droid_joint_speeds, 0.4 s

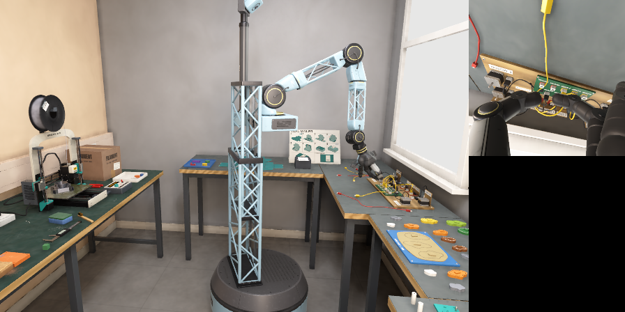R joints 4 59 -12 124 -12 -32 -83, 652 -164 107, 47 -14 -87, 9 99 -11, 17, tips 0 -21 158, 30 125 157, 0 19 160, -30 121 160. Torso joints 738. Base. Camera -506 -1774 635, 19 96 -21, 98 -19 0

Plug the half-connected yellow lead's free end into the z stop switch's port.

[0.38, -0.04, 0.29, -0.07, -0.11, 0.93, 0.21, 0.87, 0.000, 0.000, 0.000, 0.000, 0.000, 0.000, 0.000, 0.000, 0.000, 0.000, -0.003, 0.003, 0.000, 0.000, 0.000, -0.002]
